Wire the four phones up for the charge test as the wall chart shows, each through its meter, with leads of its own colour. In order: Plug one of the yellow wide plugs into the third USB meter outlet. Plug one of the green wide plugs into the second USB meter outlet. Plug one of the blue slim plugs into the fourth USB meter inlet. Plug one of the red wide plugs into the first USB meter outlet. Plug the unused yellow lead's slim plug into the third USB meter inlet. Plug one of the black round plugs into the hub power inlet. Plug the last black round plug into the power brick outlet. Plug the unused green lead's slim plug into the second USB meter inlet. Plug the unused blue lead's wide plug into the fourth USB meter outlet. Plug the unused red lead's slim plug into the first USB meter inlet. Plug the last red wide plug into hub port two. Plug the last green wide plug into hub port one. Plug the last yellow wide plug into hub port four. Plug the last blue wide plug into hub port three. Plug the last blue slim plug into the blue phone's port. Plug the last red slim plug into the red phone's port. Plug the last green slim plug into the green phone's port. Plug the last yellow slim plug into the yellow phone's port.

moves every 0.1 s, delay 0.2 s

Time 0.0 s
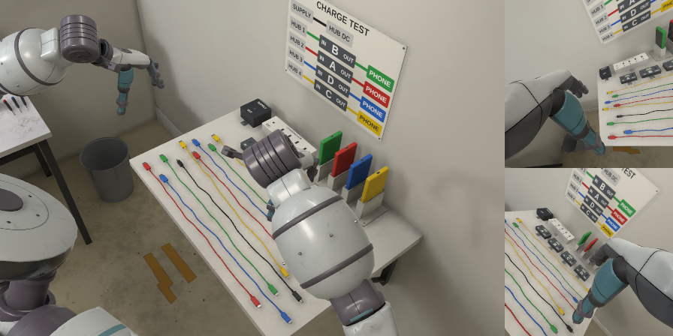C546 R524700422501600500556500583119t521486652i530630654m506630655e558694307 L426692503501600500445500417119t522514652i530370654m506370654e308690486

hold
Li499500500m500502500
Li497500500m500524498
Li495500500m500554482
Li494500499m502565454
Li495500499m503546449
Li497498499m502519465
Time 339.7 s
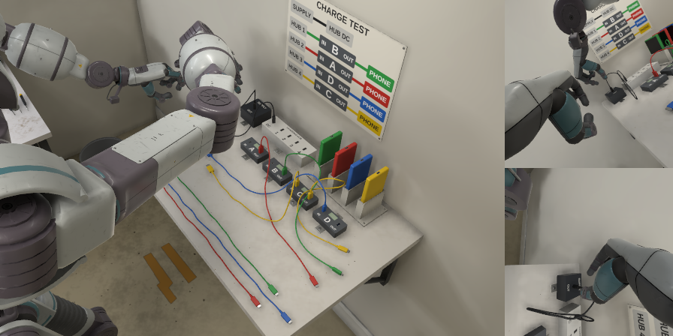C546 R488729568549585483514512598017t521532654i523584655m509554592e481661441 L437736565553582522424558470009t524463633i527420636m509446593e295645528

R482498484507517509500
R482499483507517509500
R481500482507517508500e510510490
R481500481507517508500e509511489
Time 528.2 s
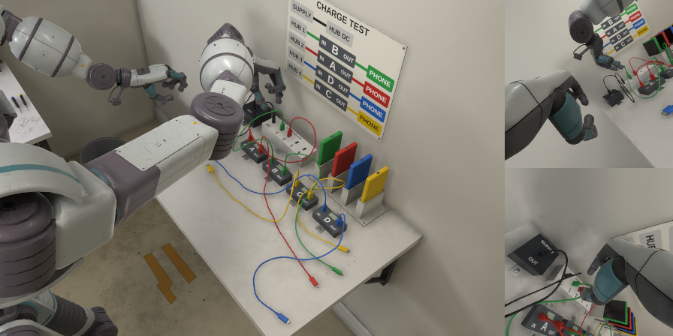C546 R515729546526588459580505560020t521529653i522587655m509554593e488664435 L439736562554581522424558470013t524466633i526419635m509445593e302636533

R463499463513501509500e541518454
R458501459514501510500e535526451
R457502457514502511500e529530451
R459500458514502510500e522529454
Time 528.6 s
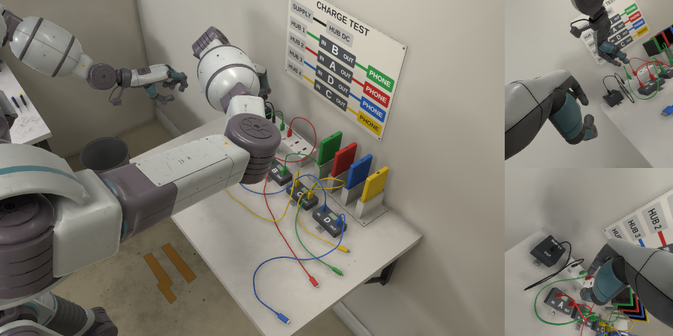C546 R503727535518595474580502561020t521529653i522587655m509554593e502668421 L440736561554581522424558470013t524466633i526419635m509445593e302636533

R462501461513501510500e516529457
R469502469511501508500e510523466
R482502483
hold
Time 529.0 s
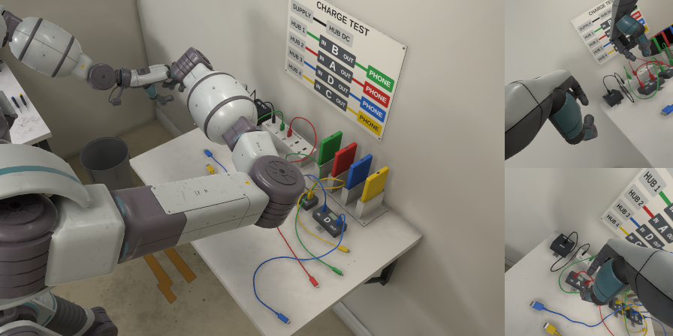C546 R484727518504600497580499560020t521529653i522587655m509554593e513682399 L440736561554581522424558470013t524466633i526419635m509445593e302636533

R499502501499500501500
hold
hold
hold
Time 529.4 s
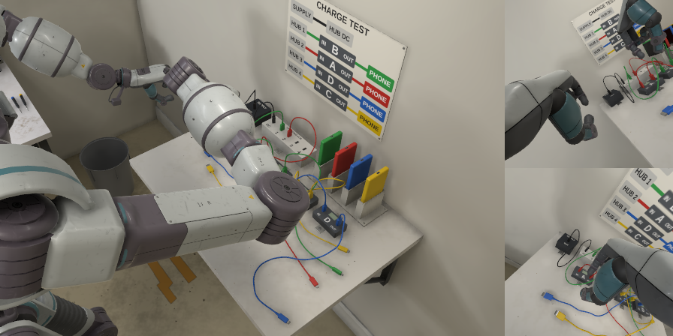C546 R481728515501600500581499559020t521529653i522587655m509554593e513682398 L440736561554581522424558470013t524466633i526419635m509445593e302636533

hold
hold
hold
hold
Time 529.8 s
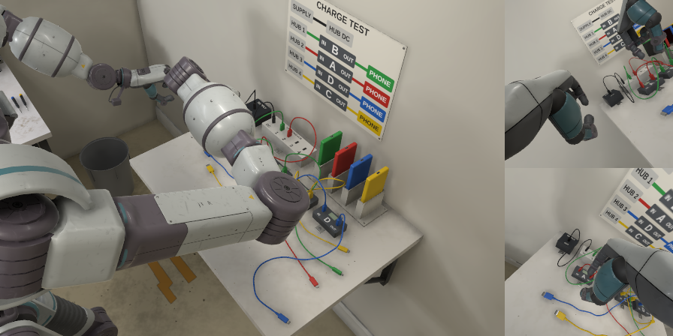C546 R481728515501600500581499559020t521529653i522587655m509554593e513683398 L440736561554581522424558470013t524466633i526419635m509445593e302636533

R500501500
hold
R500501500
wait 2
R502501488507501505500t500503500i500497500 L509498486498499504500t500498500i500501500
R504502477513503509500 L517495471497498508500t500499499i500502499m500500499e506500503
